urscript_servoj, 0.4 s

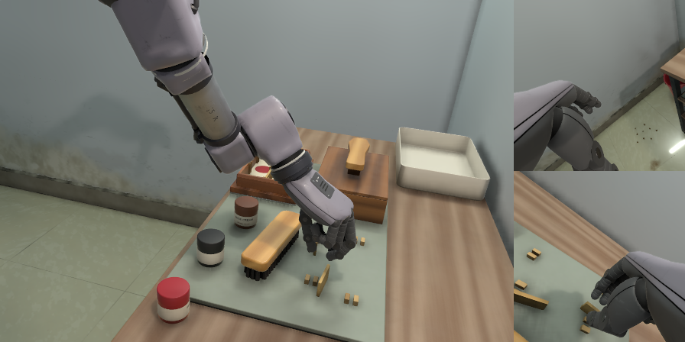R joints -41 27 79 -22 -48 123, 84 -566 73, 1 -1 -100, 1 -100 1, 17, tips 15 31 125, 22 63 126, 5 63 125, -11 40 66, -27 38 59. L joints 29 -17 56 158 50 -168, 622 -12 218, 0 0 -100, -100 0 0, 96, tips 15 12 123, 26 -105 124, 5 -106 125, -16 -106 122, -40 -102 103. Torso joints 739. Base. Camera -520 -649 479, 86 29 -42, 35 -93 7
servoj([-0.7197, 0.4718, 1.3806, -0.3772, -0.8291, 2.1456]) # right
rq_move(209) # right
set_thumb([0.015, 0.031, 0.125]) # right
set_index([0.022, 0.063, 0.126]) # right
set_middle([0.005, 0.063, 0.125]) # right
set_ring([-0.011, 0.040, 0.066]) # right
set_little([-0.027, 0.038, 0.059]) # right
servoj([0.5129, -0.2965, 0.9764, 2.7557, 0.8757, -2.9272]) # left
rq_move(0) # left
set_thumb([0.015, 0.012, 0.123]) # left
set_index([0.026, -0.105, 0.124]) # left
set_middle([0.005, -0.106, 0.125]) # left
set_ring([-0.016, -0.106, 0.122]) # left
set_little([-0.040, -0.102, 0.103]) # left
set_torso([0.739])
set_base([0.000, 0.000, 0.0000])

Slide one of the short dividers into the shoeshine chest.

servoj([-0.7226, 0.4773, 1.3014, -0.3847, -0.7622, 2.1811]) # right
set_ring([-0.012, 0.040, 0.065]) # right
set_little([-0.027, 0.038, 0.058]) # right
servoj([0.5125, -0.2966, 0.9766, 2.7546, 0.8753, -2.9268]) # left
